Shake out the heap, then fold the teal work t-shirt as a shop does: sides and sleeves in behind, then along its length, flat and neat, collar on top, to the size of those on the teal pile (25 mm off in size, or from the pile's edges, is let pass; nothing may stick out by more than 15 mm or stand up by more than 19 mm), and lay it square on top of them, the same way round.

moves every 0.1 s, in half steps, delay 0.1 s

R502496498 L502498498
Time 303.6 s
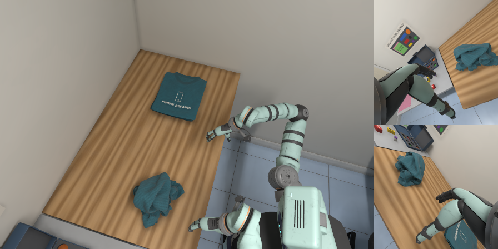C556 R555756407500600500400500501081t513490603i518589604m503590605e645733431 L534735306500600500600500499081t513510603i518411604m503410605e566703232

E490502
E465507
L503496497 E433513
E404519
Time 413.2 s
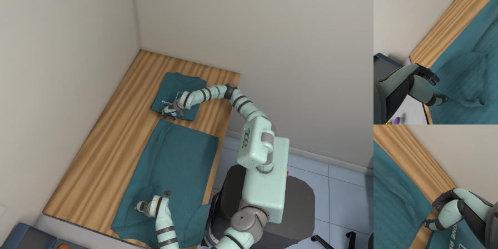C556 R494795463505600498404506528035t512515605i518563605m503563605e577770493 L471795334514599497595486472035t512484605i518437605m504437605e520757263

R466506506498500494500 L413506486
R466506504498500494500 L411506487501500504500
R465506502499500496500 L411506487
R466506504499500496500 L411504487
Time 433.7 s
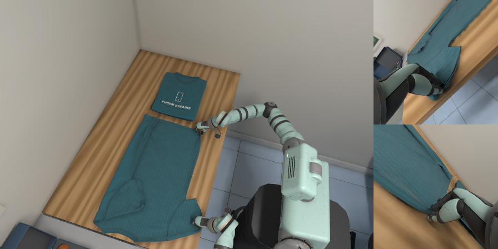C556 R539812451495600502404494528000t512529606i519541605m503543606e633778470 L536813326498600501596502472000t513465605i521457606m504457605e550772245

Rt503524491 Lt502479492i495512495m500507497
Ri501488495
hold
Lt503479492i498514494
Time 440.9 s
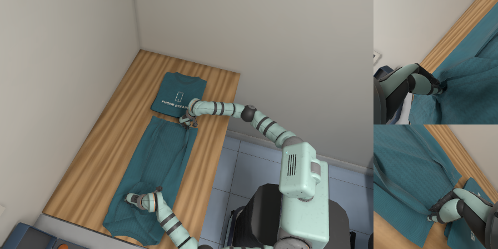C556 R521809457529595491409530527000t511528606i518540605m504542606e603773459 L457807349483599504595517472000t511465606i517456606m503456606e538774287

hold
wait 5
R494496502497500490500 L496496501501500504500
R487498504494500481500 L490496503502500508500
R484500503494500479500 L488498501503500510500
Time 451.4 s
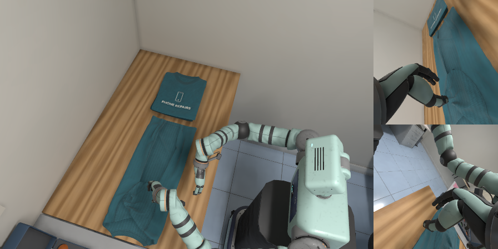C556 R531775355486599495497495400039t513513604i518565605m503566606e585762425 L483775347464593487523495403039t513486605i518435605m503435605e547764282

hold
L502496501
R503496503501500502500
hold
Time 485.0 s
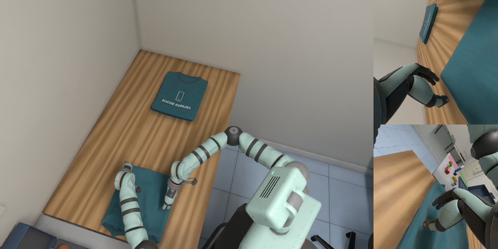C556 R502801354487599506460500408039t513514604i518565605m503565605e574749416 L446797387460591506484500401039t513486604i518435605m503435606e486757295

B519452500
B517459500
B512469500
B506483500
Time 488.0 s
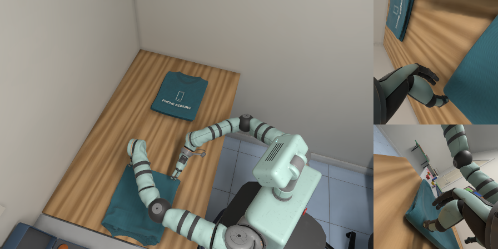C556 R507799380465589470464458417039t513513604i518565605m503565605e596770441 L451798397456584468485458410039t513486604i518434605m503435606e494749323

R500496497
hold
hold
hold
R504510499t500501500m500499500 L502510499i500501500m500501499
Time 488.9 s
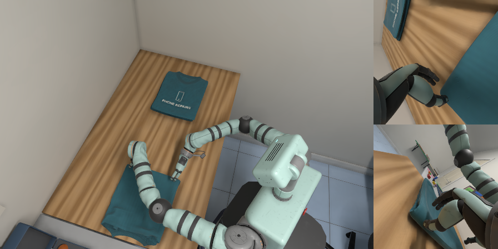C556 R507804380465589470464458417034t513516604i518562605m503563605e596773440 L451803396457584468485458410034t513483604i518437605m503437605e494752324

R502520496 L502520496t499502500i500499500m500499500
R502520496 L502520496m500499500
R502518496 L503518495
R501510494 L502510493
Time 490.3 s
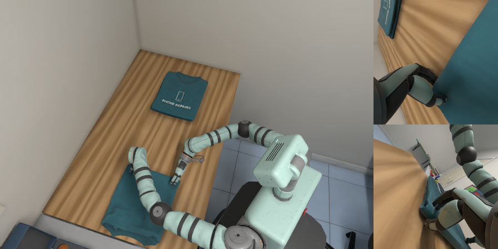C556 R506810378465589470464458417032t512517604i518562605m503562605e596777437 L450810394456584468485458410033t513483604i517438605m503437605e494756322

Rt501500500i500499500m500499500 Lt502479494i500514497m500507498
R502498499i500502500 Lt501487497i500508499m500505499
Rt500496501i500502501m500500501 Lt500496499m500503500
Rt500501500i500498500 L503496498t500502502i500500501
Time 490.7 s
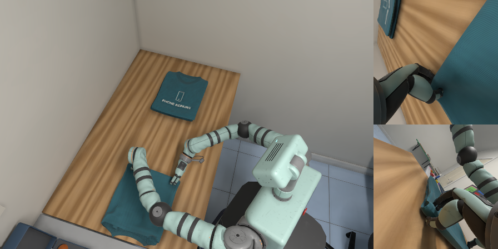C556 R506811378465589470464458417027t513521604i518560605m503561605e596777437 L450810394456584468485458410011t514469602i518447604m503443604e494756322

R502500499t500508499i500493499m500497499 L503498498t500503502i500500501m500501501
Lt500503502m500501501
Rt500502500i500497500m500499500 L502498499m500502501
Rt500501500m500499500 Lm500502500
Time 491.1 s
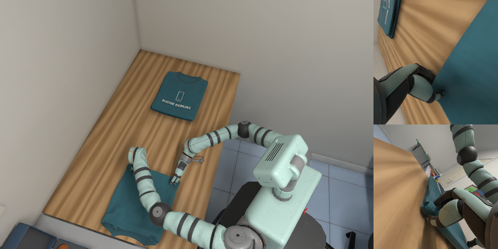C556 R506811378465589470464458417017t513527603i518555605m503558605e596778436 L450811394457584468485458410014t513472604i518446605m503444605e494756322

Ri500499500 Lt500501500i500499500m500501500
L503498498t500503500i500498500m500499500
Rm500499500 Lt499505500i500497500m500498500
Lt499505500m500498500
Lt500504500
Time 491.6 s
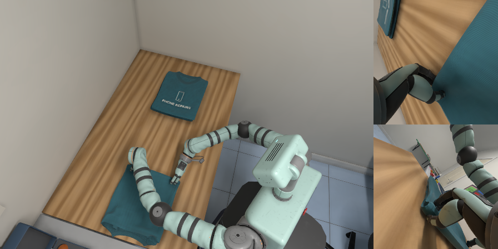C556 R506811378465589470464458417017t513526604i518555605m503557605e596778436 L450811394456584468485458410019t513476604i518444605m503444605e494756322

R503498498m500499500 Lt500500501i500501500m500501500
Rt500505499i500496499m500498500 Lt501494499i500503499
R502498499t501508498i500494498m500497499 L503498498t502483495i500510497m500505498
R502498499 Lt503475490i499515495m500508497
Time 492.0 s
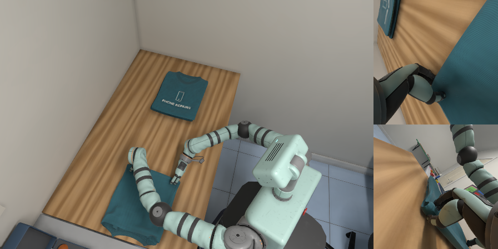C556 R506811378465589470464458417014t513528603i518554605m503556605e596778436 L450811394456584468485458410017t513475604i518445604m503444605e494756322

Rt501507498i500494499m500497499 Lt502479491m500508497
R502500499t501512496i499491498m500496499 Lt503478490i499514495m501508498
R502500499t502517493i499488496m500494498 L502498499t503478489i500515494m501507498
R502500499t503517493i499487495m500494498 L500500497t503476488m500507497
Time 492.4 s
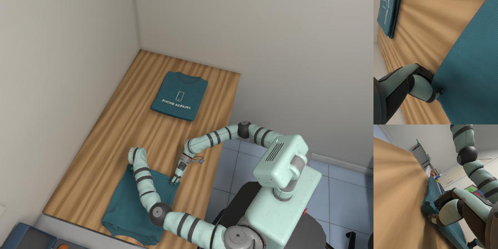C556 R506812377465589470464458417006t512533602i517551604m503553604e596778436 L450811394456584468485458410004t514467602i517451603m504450604e494756322

R502500499t503518492i499486494m500494498 Lt503477489i500516494m500507497
Rt504521490i499484493m500493498 Lt502479491i499514495m500507498
R502500499t505524488i500481492m501492498 Lt503476488i499517493m500508497
Rm501492497 L502502499t503475487i500518492m500509496
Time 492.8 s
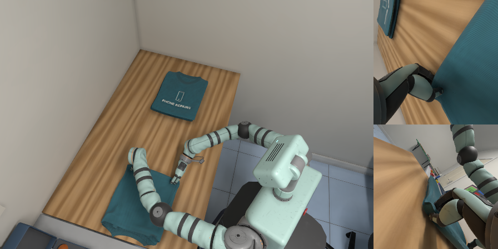C556 R506812377465589470464458417004t510534602i514550604m503551604e596778436 L450811394456584468485458410004t513467603i516451604m503451604e495756322

R500502497t506524487i502481492m501492497 Lt503474486i501519492m501509496
Rt506525487i503481492m500491497 L502502496i502519492m501509496
Lt504473486
Rt504526486i497481491 Lm500509496
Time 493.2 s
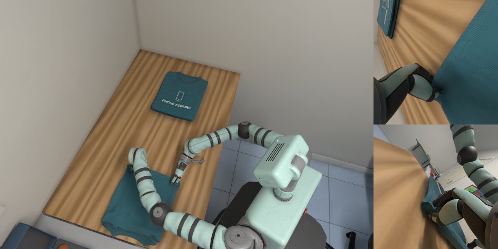C556 R506812377465589470464457417004t513533603i520549605m504550604e595778436 L451811393456584468485458410003t513467603i516451604m503452604e494757322

Ri496480491m500490496 Li500519491
Lm501510496
hold
Rt504527486 Lt504472485i499520491
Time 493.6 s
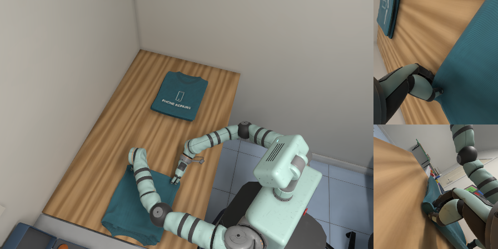C556 R506812377465589470464457417004t513533603i520549605m503550604e595778436 L450811393456584468485458410003t514467603i518451605m504452605e494757322

Lm500510495
hold
Ri496479490
Rt504528485 Lt504471485
Rm501490495
Li500520490m501510495
Ri497479490 Lt504471484
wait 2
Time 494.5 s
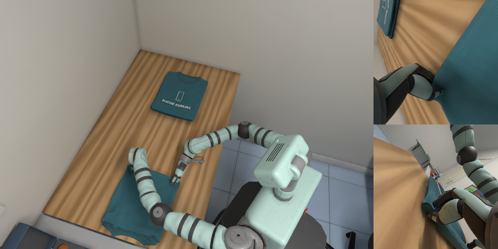C556 R506812377465589470464457417004t512533603i517549605m504550604e595778436 L451811393456584468485458410003t513467603i517451605m504452605e494757322

Rt504528485
hold
R499498498 L499496498
R499484498504500499500e491478507 L498484497503500500500
R500470497508500497500e487464516 L499470496507500499500
R502460496509500498500 L502464496509498498500
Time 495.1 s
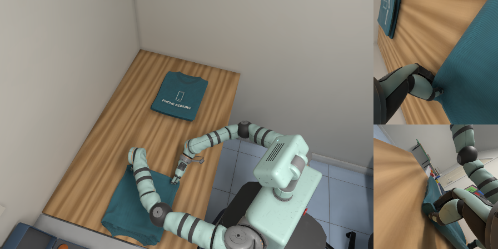C556 R506810377465589472464459416004t512533603i517549605m504550605e594774438 L450809393456585469485459410003t514467603i517451605m504453605e493755320

R502458496509500498500 L503462498509500498500
R503460498508500497500 L503460498507500499500
R504458499508500497500m500489496 L504460499507500499500
R504452502509500498500 L504454502512500498500
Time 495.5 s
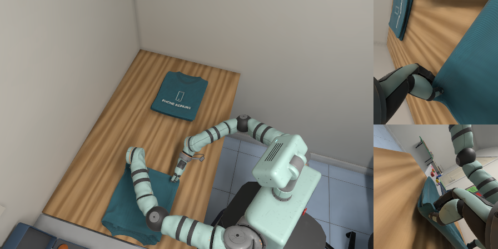C556 R506802377467592477463466414004t512533603i517549605m504550604e591765441 L450802393457587474485465408003t514467603i517451605m504453605e491753316

R504448502512500498500i499479490 L502448503513500497500
R504448502513500497500i499478490m500489495 L504446502514500499500e493480488
R504446502513500494500 L504446502513500500500e494478489
R504446502513500494500t504529484 L504446502513500500500
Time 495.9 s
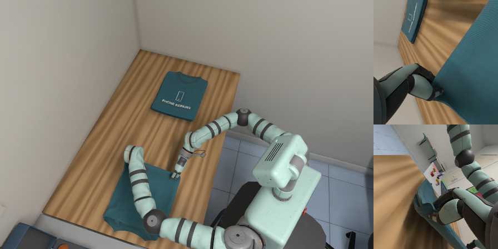C556 R506791378469594486462474411004t513533603i518548605m505550605e589754443 L450791394458589483484475405003t514467603i517451605m504453605e489748312

R504448502513500497500t504530484i498479489m499489495 L502446503514500499500
R504446505513500497500 L502446503513500497500
R505444506513500497500 L504446505514500499500
R506442508515500496500i499479489 L506442508514500499500
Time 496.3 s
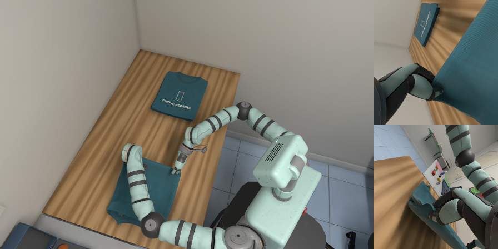C556 R506779379472596496461485409003t512532604i517548605m503549605e587742443 L450779395459591492484485402002t514467603i517451605m504453605e488745309

R507438509515500496500m501489495 L507438509514500499500
R506436511516500498500 L507438512516500500500
R504438512516500498500t505531483 L507438512516500500500
R507438512515500496500i499479489e497444490 L507438512514500499500
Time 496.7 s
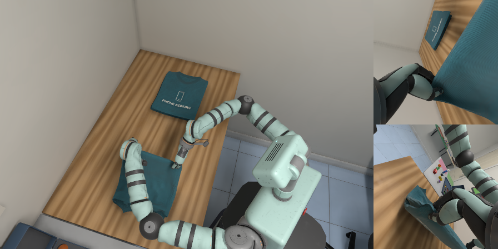C556 R507766382474596507461496408003t512532604i517547605m503548605e585729441 L451767398460591503484496401002t514467603i517451605m504453605e488741308

R507446509513500497500e501452492 L506446511513500500500
R504470505 L505470503507500499500
L503490500
R503498500
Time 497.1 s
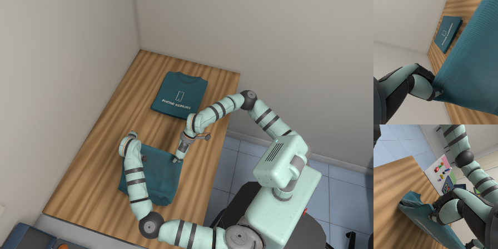C556 R508758384476596514461504408003t512532604i518547605m503548605e585723440 L452758400461591510484503401002t514467603i517451605m504452605e488739308

hold
hold
L503496498501500502500
hold
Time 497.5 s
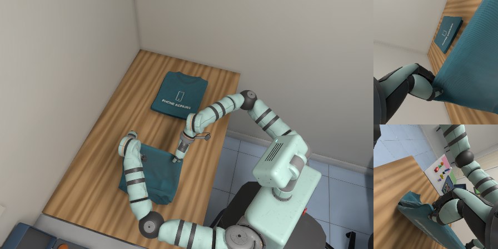C556 R508758384476596514461504408003t512532604i518547605m503548605e585723440 L452758400461591510484503401002t514467603i517451605m504452605e488739308

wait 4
L504496499
hold
hold
R503492500 L504492499
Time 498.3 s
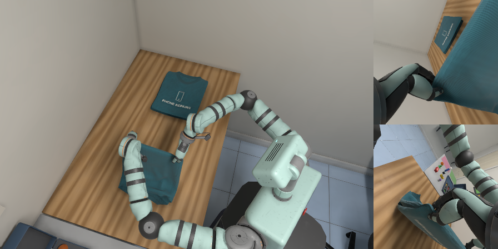C556 R508758384476596514461504408003t512532604i518547605m503548605e585723440 L452758400460591510484504401002t514467603i517451605m504452605e488739308

R504480499e499500496 L504478499e507490509
R506464498501500502500e501494492 L504462499e514474512
R506450495e503482488 L508448497501500502500e518462514
R506444495e502474483 L508442497e520460515
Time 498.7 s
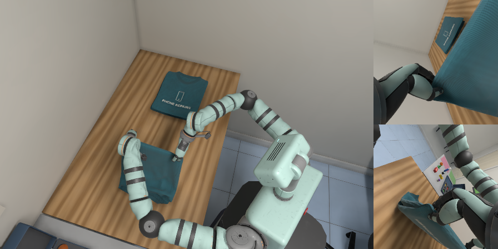C556 R508753384475596515461504408003t512532604i518547605m503548605e586720439 L452753400460591510484504401002t514467603i517451605m504452605e490734309

R504448499e503472485 L504446499e519460518
R503460500e503476488 L503460500e518464516
R500464503e503478488 L501466502e517466515
R501466502e503478488 L500466500e517466515
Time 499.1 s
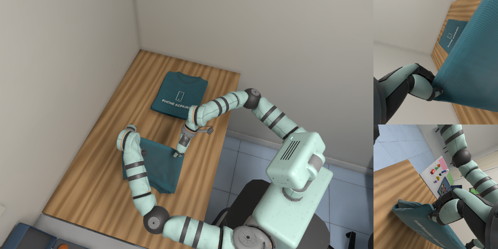C556 R508742383475596514461504408003t512532604i518547605m503548605e587713436 L453742400460591510484504401002t514467603i517451605m504452605e494725311

R503462500e503474488 L503462500e518464516
R503460500e502474486 L504462499e519464518
R503466500e502478486 L503468500e519466518
R503480500500500500500e501490489 L503480500e518476519
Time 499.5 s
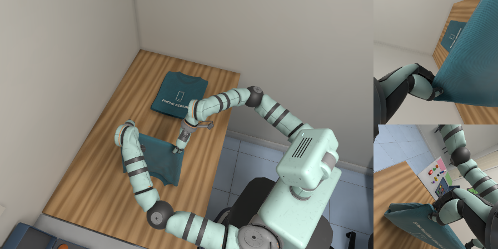C556 R508734384476596514461504408003t512532604i518547605m503548605e588707433 L452734400460591510484504401002t514467603i517451605m504452605e497717313

R501494502e498504494 L500494500e511494514
L501500502500500500500
hold
hold
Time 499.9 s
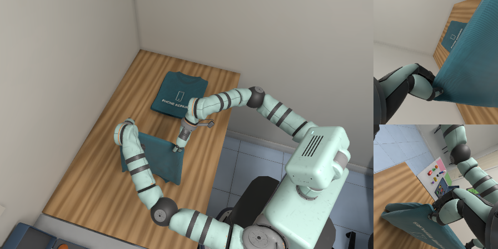C556 R508734384476596514460504408003t512532604i518547605m503548605e588708432 L452734400460591510484504401002t514467603i517451605m504452605e499717314

hold
hold
hold
hold
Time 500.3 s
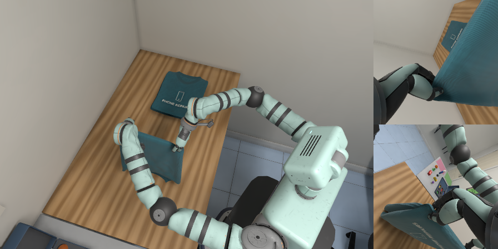C556 R508733384476596514460504408003t512532604i518547605m503548605e588707432 L452733400460591510484504401002t514467603i517451605m504452605e498717314

hold
hold
hold
hold
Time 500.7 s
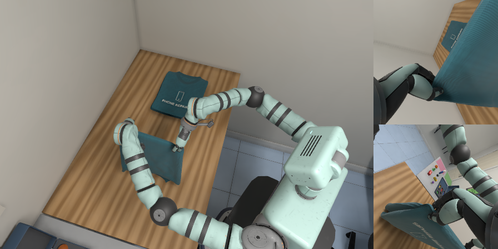C556 R508733384476596514460504408003t512532604i518547605m503548605e588707432 L452733401460591510484504401002t514467603i517451605m504452605e499717314

hold
hold
L503496498
hold
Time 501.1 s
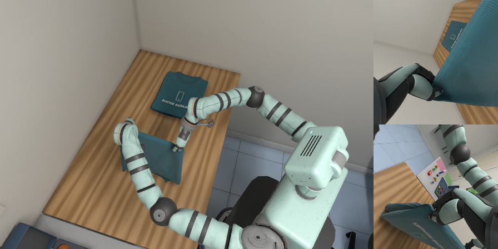C556 R508733384476596514460504408003t512532604i518547605m503548605e588707432 L452733400460591510484504401002t514467603i517451605m504452605e498717314

hold
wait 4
R501482507506498501500 L501482504506498501500
R495470517512496498500 L496468508511496501500
R495466519513494500500 L495464509512496503500
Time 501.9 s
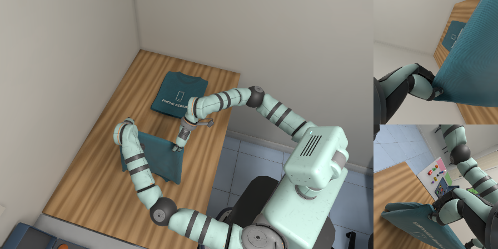C556 R507731385476596517461506408003t512532604i518547605m503548605e587704431 L451731401460591512485507401002t514467603i517451605m504452605e498716314

R496464518513494500500 L493464511512494503500
R496464518514496499500 L494464512514494502500
R493466521514496499500 L496466511515496503500
R493476523516494500500 L493476513517494505500
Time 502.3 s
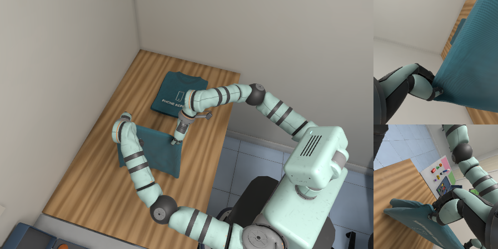C556 R505724390476594525465516408003t512532604i518547605m503548605e585698428 L449724404458589520489516402002t514467603i517451605m504452605e499714315

R493486526520492499500 L490486516518492504500
R491490530520492499500 L490490516520492502500
R491490530520492499500 L490490516521492504500
R492490529520492499500 L490490516521492504500
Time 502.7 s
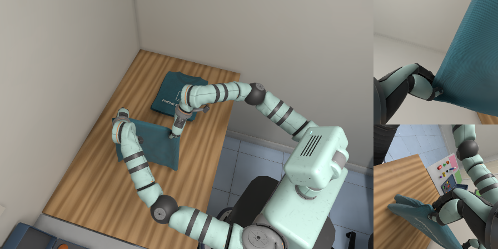C556 R503721397475590537471529409003t513531604i518547605m503548605e583695425 L446721408455584529494529405002t514467603i517451605m504452605e499716315

R492490529521492501500 L490490516521494504500
R492490529523492500500 L490490516519494505500
R492490529522492498500 L490490516519492505500
R492490529520492499500 L492490516521492504500i499521490
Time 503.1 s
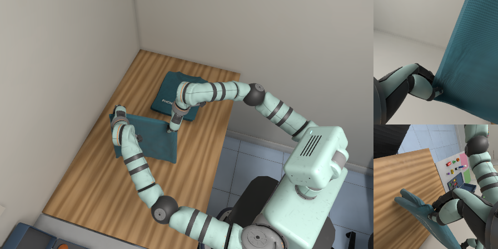C556 R500720404472583549477544413003t513531604i518547605m503548605e581692422 L442720412451578539497543410002t513466603i517451605m504452605e500719317

R491490530520494499500 L492490516520492502500
R491490530520494499500 L491492517520492502500m500511495
R492490529521492501500 L491492517521492504500
R494492531521492501500 L490490516519492505500
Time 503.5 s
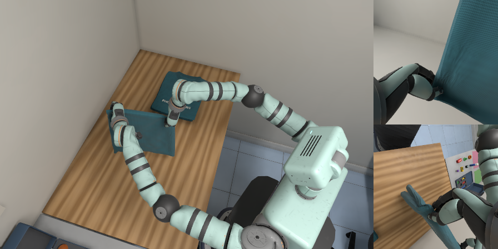C556 R497718411470575559482556419003t513531604i518547605m503548605e580691418 L439719417447571547502557418003t514466603i519451605m505451606e501721319

R494492531520492499500 L490490516519492505500m499512494
R492490529520492499500 L492490516519492505500
R493490526520492499500 L494492515518494504500
R498492517513496500500 L499494508512496503500
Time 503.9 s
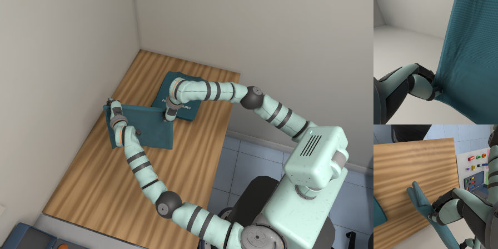C556 R494717418466566568487568428003t513531604i518547605m503548605e578690415 L436717421442562554505568427002t514466603i519451605m504452606e503722323

L503494500
hold
hold
hold
